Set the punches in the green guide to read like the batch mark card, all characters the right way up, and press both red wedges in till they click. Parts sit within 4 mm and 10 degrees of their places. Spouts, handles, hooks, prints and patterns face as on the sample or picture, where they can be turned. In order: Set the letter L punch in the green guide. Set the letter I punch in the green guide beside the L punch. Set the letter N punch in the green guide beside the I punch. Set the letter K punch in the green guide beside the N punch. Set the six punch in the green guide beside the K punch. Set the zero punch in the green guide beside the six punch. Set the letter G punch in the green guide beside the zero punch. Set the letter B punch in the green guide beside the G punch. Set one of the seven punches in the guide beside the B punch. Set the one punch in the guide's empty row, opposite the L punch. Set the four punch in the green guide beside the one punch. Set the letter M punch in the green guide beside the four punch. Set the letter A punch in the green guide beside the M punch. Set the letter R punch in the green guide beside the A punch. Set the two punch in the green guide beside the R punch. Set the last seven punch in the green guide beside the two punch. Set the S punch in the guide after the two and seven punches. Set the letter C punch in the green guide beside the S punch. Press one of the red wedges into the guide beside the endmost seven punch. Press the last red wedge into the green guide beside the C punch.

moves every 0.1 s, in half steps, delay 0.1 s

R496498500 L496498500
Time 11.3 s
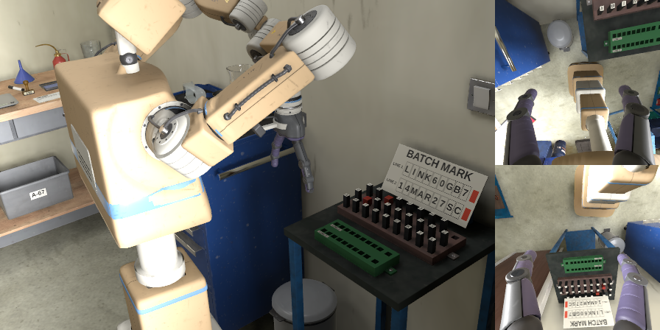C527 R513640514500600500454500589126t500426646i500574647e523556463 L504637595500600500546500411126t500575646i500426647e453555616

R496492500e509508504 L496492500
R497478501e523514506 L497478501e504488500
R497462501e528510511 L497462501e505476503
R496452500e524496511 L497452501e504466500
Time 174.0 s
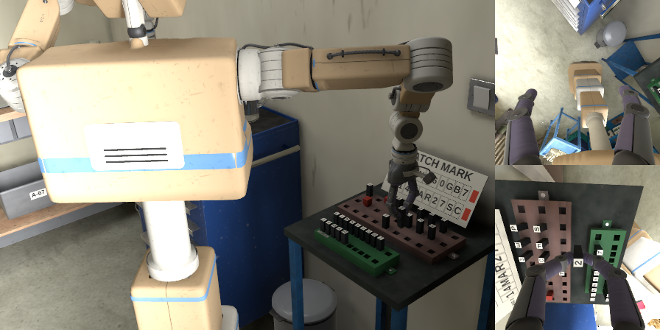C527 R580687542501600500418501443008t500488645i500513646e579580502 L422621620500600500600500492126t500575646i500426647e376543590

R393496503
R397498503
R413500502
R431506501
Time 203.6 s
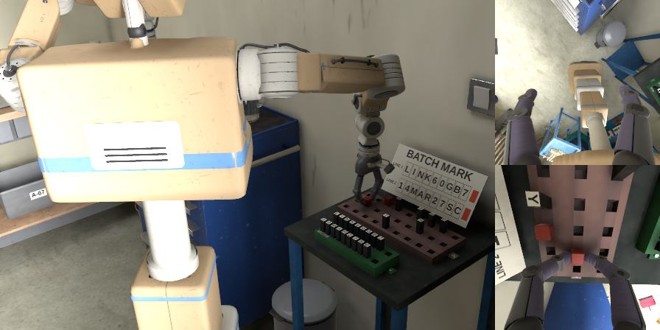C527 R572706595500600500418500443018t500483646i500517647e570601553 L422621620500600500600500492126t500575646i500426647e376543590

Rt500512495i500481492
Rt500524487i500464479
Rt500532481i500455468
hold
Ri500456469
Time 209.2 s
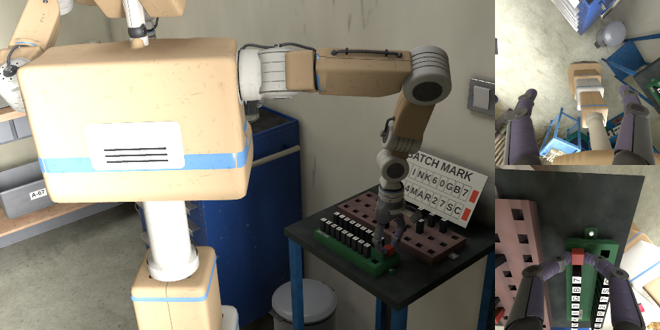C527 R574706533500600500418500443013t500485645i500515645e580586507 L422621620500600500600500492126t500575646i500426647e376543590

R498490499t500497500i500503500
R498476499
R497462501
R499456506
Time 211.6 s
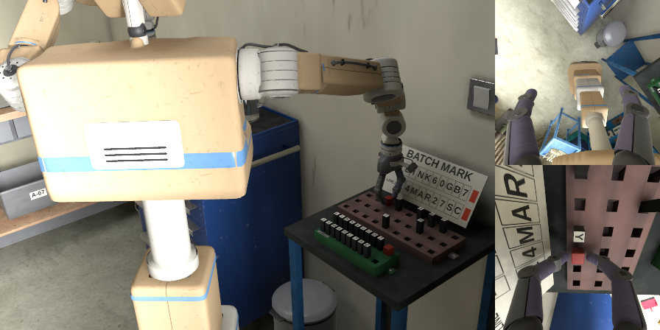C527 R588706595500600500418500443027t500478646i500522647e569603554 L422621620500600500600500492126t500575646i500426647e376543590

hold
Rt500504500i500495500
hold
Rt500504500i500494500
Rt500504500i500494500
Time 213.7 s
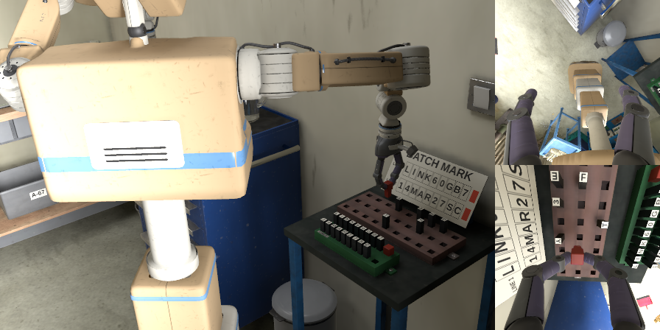C527 R582687579501600501418501443013t500485645i500514646e579590534 L422621620500600500600500492126t500575646i500426647e376543590

R461498398
R461498398
R460498396e498482420
R462498396e493484420 Le507506499
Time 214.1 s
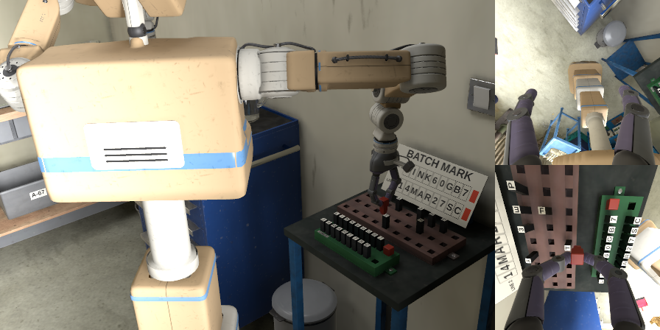C527 R574687557501600500418501443013t500485645i500514646e581586515 L422621620500600500600500492126t500575646i500426647e376543590

R465496400e488480422
R464496402e483476428
R465500409e480478433
R471502425
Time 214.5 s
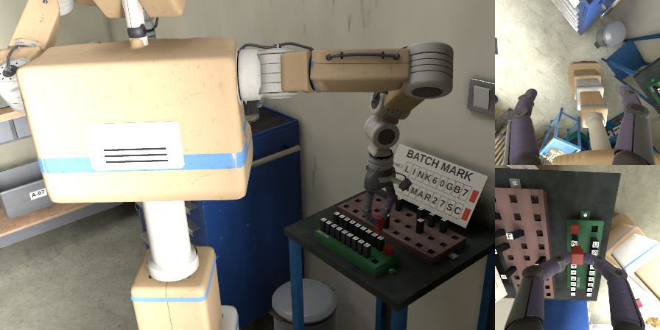C527 R567687535501600500418501443013t500485645i500514646e578581497 L422621620500600500600500492126t500575646i500426647e376543590

R482516450
R490538473
R496544489
R497534497
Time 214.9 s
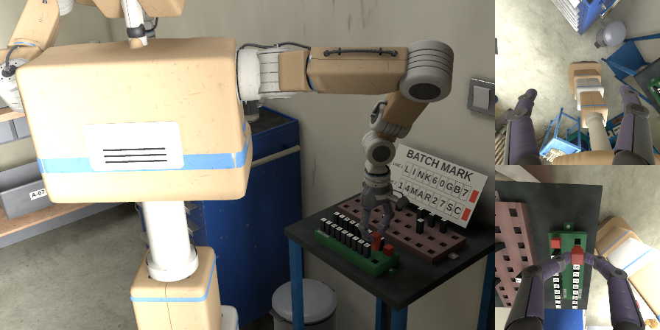C527 R563693526500600500418500443013t500485645i500514646e576580492 L422621620500600500600500492126t500575646i500426647e376543590

R498516499
R498504499
R497498497
hold
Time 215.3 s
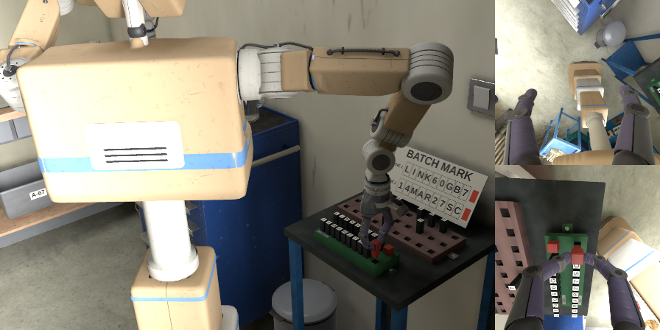C527 R563697526500600500418500443013t500485645i500514646e578582495 L422621620500600500600500492126t500575646i500426647e376543590

hold
R497504501
R497514501
R498524499
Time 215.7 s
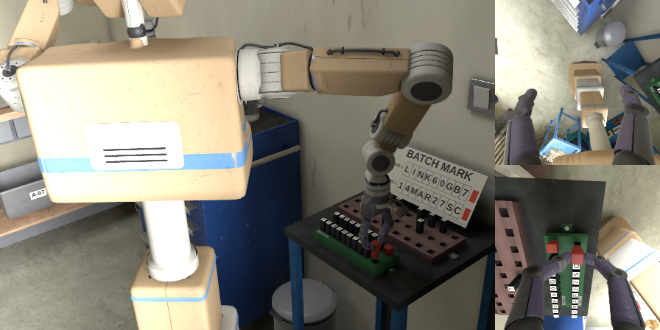C527 R563698526500600500418500443013t500485645i500514646e578582496 L422621620500600500600500492126t500575646i500426647e376543590

R499532497e512514545
R497528497e510510544
R496522498
R498518499
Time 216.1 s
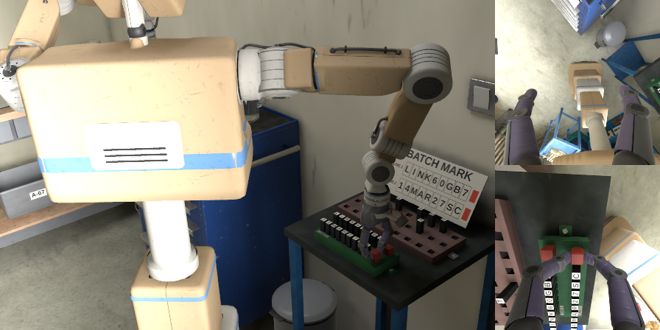C527 R563705526500600500418500443013t500485645i500514646e580585504 L422621620500600500600500492126t500575646i500426647e376543590

R496518498
R496520498
R498522499
R498522499
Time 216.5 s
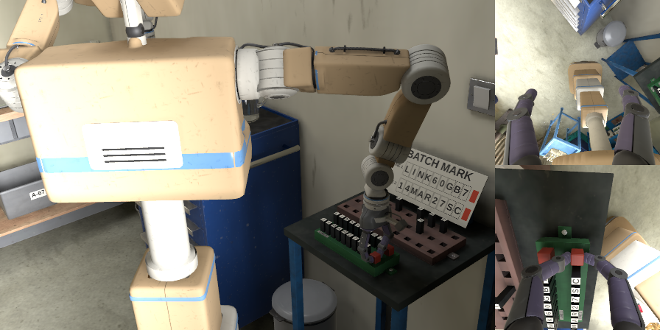C527 R563707526501600500418501443012t500485644i500514645e580586507 L421621620500600500600500492126t500575646i500426647e376543590

hold
hold
R498508499
R498496499i500456471e503498508
R498494499e502496505
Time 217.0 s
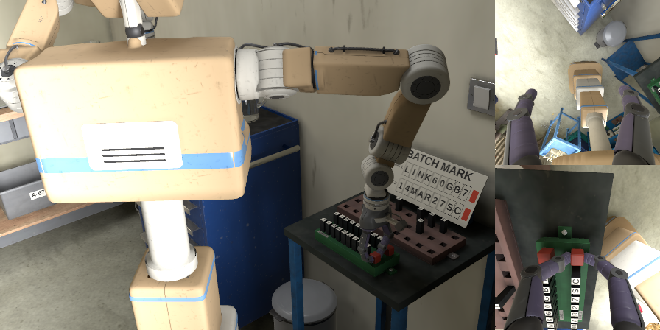C527 R563707526501600500418501443013t500485644i500514645e580586507 L421621620500600500600500492126t500575646i500426647e377543590

R496492498e504496502
Ri500455469
R496492500
hold
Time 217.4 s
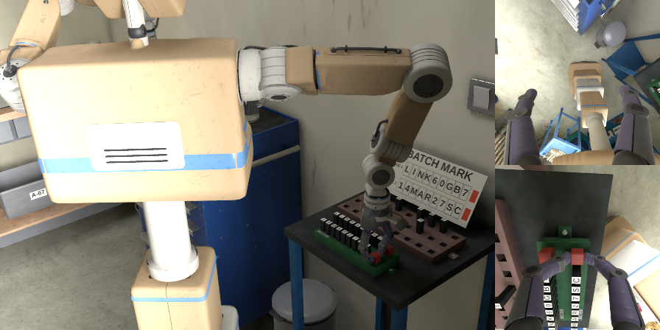C527 R564706526500600500418500443013t500485644i500514646e580585507 L422621620500600500600500492126t500575646i500426647e376543590

hold
R496494498t500524488i500464479
R496496498t500509497i500486495
Rt500499500i500501500
R498490499t500497500i500503500
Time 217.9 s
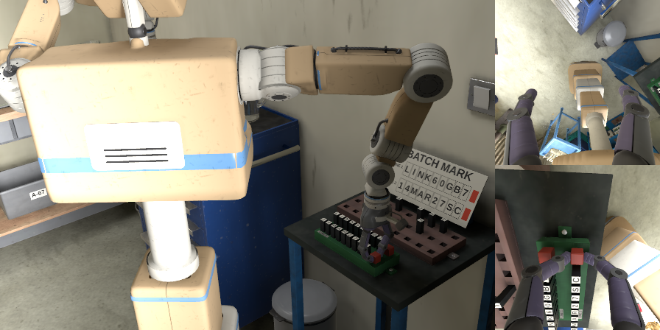C527 R563706526500600500418500443014t500483645i500514646e581585507 L422621620500600500600500492126t500575646i500426647e376543590

R498476499t500496500i500505500
R498458499t500482500i500519499
R503434499t500482501i500520500
R505416503t500487500i500515500
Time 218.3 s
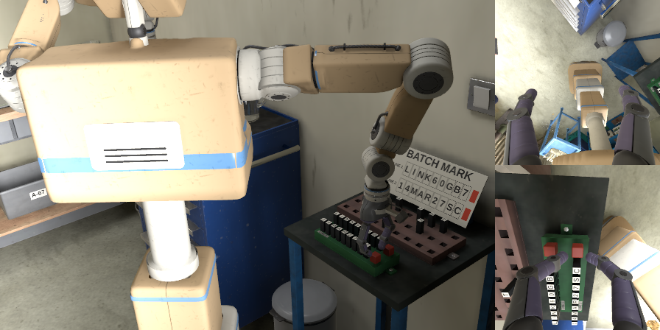C527 R563700526500600500418500443036t500472645i500525646e580582503 L422621620500600500600500492126t500575646i500426647e376543590

R514414509t500496500
R521422512
R519446511
R510474507
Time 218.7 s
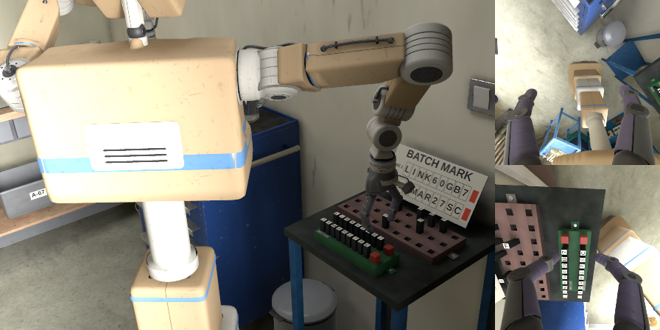C527 R567682528500600501418501442055t500464646i500535646e576572493 L422621620500600500600500492126t500575646i500426647e376543590

R505490504
hold
hold
hold
hold
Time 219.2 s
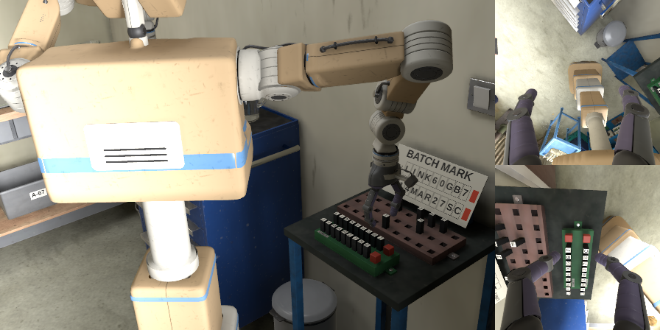C527 R568681529500600500418500443055t500464646i500535646e575571492 L422621620500600500600500492126t500575646i500426647e376543590

hold
R498500499
hold
hold
hold
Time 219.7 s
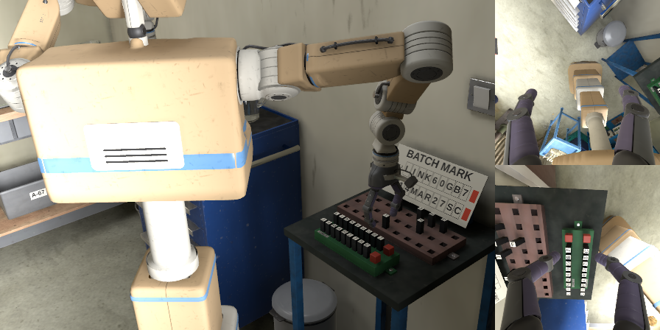C527 R568681530500600500418500443055t500464646i500535646e575571492 L422621620500600500600500492126t500575646i500426647e376543590

hold
hold
hold
hold
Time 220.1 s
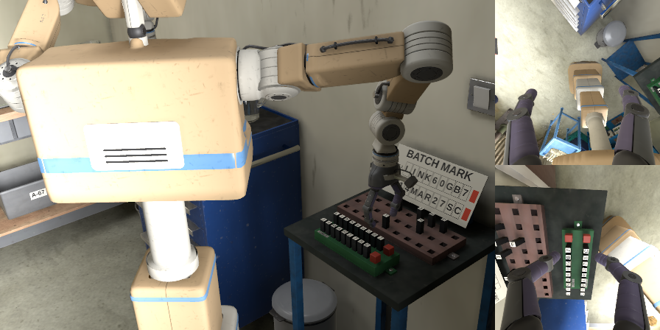C527 R568681529500600500418500443055t500464646i500535646e575571492 L422621620500600500600500492126t500575646i500426647e376543590

hold
hold
hold
hold
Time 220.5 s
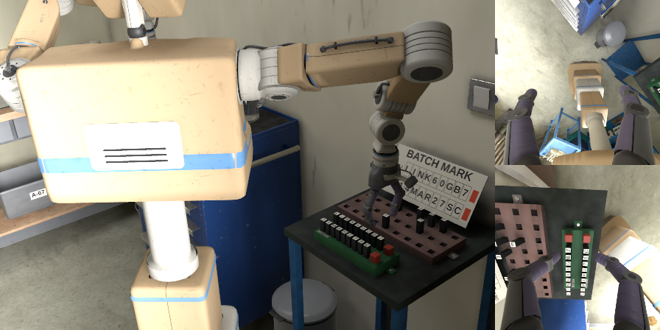C527 R568681529500600500418500443055t500464646i500535646e575571492 L422621620500600500600500492126t500575646i500426647e376543590

done
